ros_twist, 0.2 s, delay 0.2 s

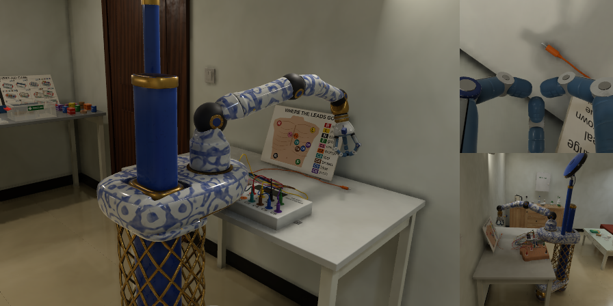R 688 -189 144, 0 -29 -96, -1 96 -29, 12, tips 0 -14 132, 12 7 133, -12 7 133. Base. Camera -843 -946 614, 70 66 -28, 69 -72 3

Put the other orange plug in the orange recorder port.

twist: {linear: {x: -0.017, y: -0.017, z: -0.119}, angular: {x: -0.25, y: 0.00, z: 0.00}}
gripper: {position: 0.012}
thumb: {thumb_x: 0.000, thumb_y: 0.000, thumb_z: 0.000}
index: {index_x: 0.000, index_y: 0.000, index_z: 0.000}
middle: {middle_x: 0.000, middle_y: 0.000, middle_z: 0.000}
cmd_vel: {linear: {x: 0.000, y: 0.000}, angular: {z: 0.00}}
